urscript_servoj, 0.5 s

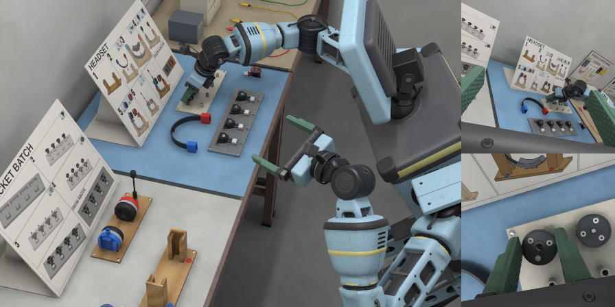R joints 124 61 -91 80 -109 68 45, 659 -499 44, 41 -17 -90, -39 -92 0, 36. L joints 97 48 -16 135 -108 63 49, 479 149 393, 67 -74 -7, -67 -64 36, 110. Torso joints 266. Base. Camera 684 1286 1350, -7 -75 -66, -100 7 3
servoj([2.1626, 1.0732, -1.5858, 1.3882, -1.8955, 1.1881, 0.7822]) # right
rq_move(171) # right
servoj([1.7002, 0.8388, -0.2877, 2.3543, -1.8768, 1.0914, 0.8581]) # left
rq_move(0) # left
set_torso([0.266])
set_base([0.000, 0.000, 0.0000])

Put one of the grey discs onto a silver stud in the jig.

servoj([2.2710, 1.1667, -1.6421, 1.7800, -1.8951, 1.2724, 0.8998]) # right
rq_move(193) # right
servoj([1.7338, 0.8335, -0.2906, 2.3453, -1.8676, 1.1061, 0.8646]) # left
set_torso([0.259])
